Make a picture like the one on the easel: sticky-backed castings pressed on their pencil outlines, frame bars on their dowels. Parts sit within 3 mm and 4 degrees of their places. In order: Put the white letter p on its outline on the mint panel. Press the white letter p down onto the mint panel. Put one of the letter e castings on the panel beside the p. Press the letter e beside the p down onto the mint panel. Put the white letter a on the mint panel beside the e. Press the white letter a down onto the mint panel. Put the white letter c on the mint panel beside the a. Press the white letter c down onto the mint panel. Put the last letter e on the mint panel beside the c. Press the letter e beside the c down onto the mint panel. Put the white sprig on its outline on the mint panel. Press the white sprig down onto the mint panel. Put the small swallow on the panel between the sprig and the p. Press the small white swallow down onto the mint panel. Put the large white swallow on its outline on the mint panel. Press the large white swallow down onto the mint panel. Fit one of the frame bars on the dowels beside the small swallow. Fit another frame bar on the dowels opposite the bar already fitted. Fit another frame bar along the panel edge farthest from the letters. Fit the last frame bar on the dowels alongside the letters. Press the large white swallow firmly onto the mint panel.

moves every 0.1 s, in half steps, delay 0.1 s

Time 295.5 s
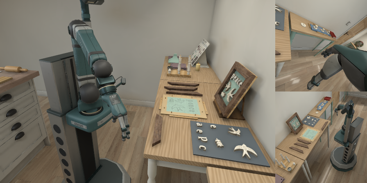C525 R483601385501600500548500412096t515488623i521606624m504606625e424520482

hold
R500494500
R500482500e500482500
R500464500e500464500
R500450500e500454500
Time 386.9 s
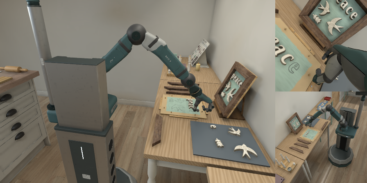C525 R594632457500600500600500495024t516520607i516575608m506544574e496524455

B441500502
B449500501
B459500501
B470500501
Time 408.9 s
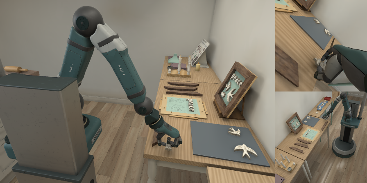C525 R534634395500600500599500484011t517528607i518564607m506545563e459507404

B534500499
B542500498
B549500498
B556500498
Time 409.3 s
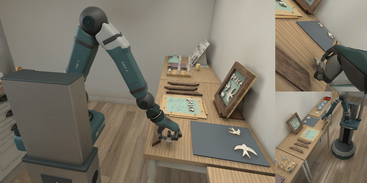C525 R537634410500600500599500483011t517528607i518564607m506545563e462507422

B562500498
B566500498
B570500497
B573500497
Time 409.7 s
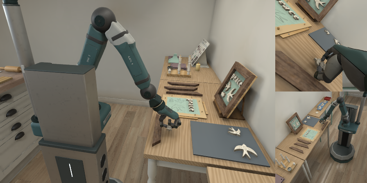C525 R542634434500600500599500483011t517528607i518564607m506545563e467507447

B575500497
B575500497
B575500497
B573500497
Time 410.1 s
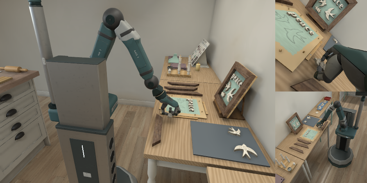C525 R547634460500600500598500482011t517528607i518564607m506545563e472507470

B570500498
B567500498
B562500498
B557500498
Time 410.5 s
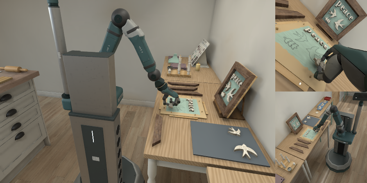C525 R553634487500600500598500482011t517528607i518564607m506545563e478507498

B550500498
B543500498
B535500499
B527500499
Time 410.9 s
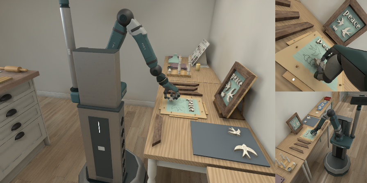C525 R558634509500600500598500481011t517528607i518564607m506545563e484507522

B518500500
B509500500
hold
hold
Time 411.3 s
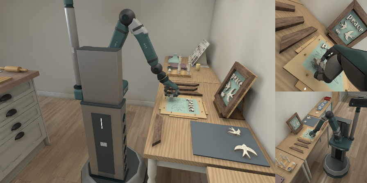C525 R560634516500600500598500481011t517528607i518564607m506545563e485507527

hold
hold
R500510498 B500500500
R498520494
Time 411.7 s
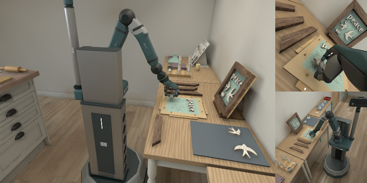C525 R560634515500600500598500481011t517528607i518564607m506545563e485507526

R498520494
hold
hold
R500500500500500500500
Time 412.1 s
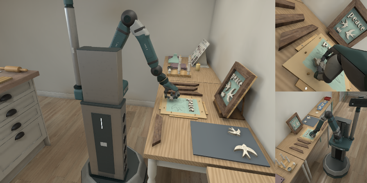C525 R560637515500600500598500481011t517528607i518564607m506545563e488508526

hold
hold
hold
R500506500
R500510500
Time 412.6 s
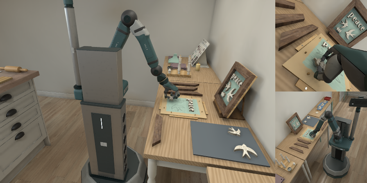C525 R560637515500600500598500481011t517528607i518564607m506545563e488508525

R500512500
R500510500t500506497i501493497
R500508500t500502499i500498499
R500506500t500499500i500501500
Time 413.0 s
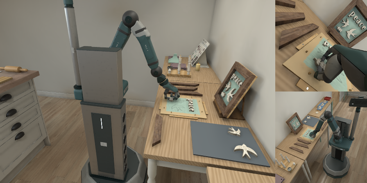C525 R560639515500600500598500481011t517528607i518564607m506545563e490509525

Rt500496501i500503500
Rt499494501i499505500
Rt499494500i499506500m500499505
Rt499497499m500498507
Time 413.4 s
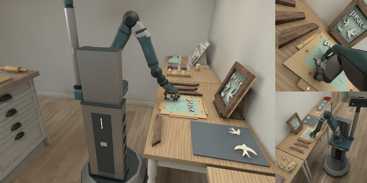C525 R560640515500600500598500481016t517525608i518567607m506545563e490510525

Rt500499499m500498508
Rt500501499m500500506
Ri500500501m500501504
R500494500
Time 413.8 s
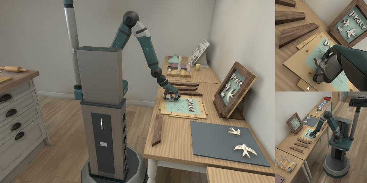C525 R560640515500600500598500481020t517522607i517571607m506543571e490510525

R500486500
R498482502m500500501
R494482502
R482486501
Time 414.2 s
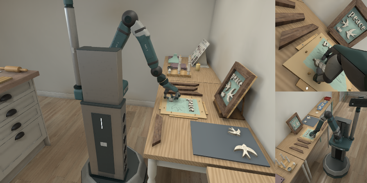C525 R560638515500600500598500481020t516523606i517571608m506544574e488509525

R472494501
R476504501
R484512499500500500500
R494514500
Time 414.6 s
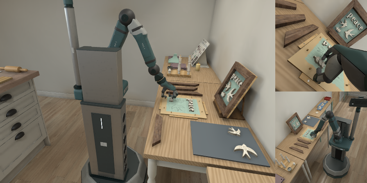C525 R555637515500600499598500480019t517523606i517571608m506544574e484507526

R498514500
R498512500
hold
hold
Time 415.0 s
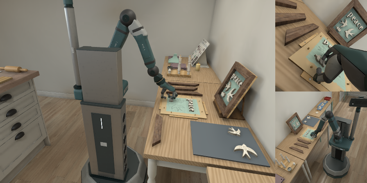C525 R555638515501600499598499480019t517523606i517571606m506544574e486508526

hold
R496492500
R496474500i499501503
R498456500
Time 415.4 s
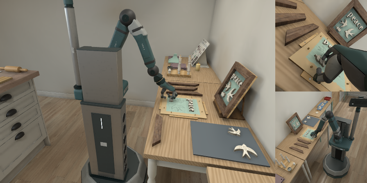C525 R555637515500600499598500480019t517523606i517571608m506544574e485507526

R500446500i500499500
R502452500i500499499
R502464500
R500480500
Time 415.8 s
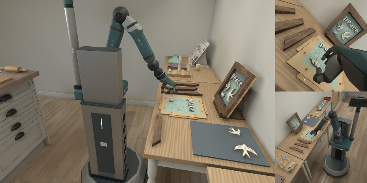C525 R554627515500600499598500480019t517523606i517571608m506544574e475504528

R500490500
hold
hold
hold
Rt501499502i500502502
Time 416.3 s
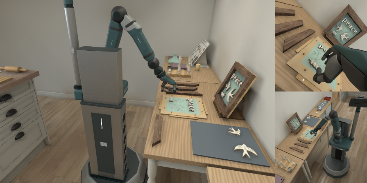C525 R554626515500600499598500480019t517523606i517571608m506544574e473503529

Rt501495509i498508510
Rt503483516i498521516
Rt500472515i499527513
Rt499471508i501522506
Rt498482502i501511501
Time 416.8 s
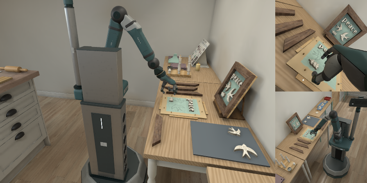C525 R554626515500600499598500480045t519507622i514591624m506544574e473503529

Rt498493499i501506499
Rt498497499
Ri500503499
R506500496502502500500t499511501i499489502
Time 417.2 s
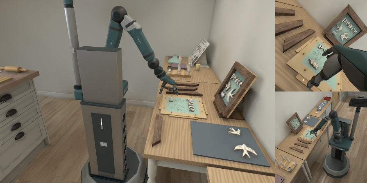C525 R554626515500600499598500480069t516490623i516604624m506544574e473503529

R527502489504510498500t499517502i499482502
R553504479510518494500t500516501i500483501
R586504468516528491500t500512500i500489500
R608504459521534489500t500510500i500496500
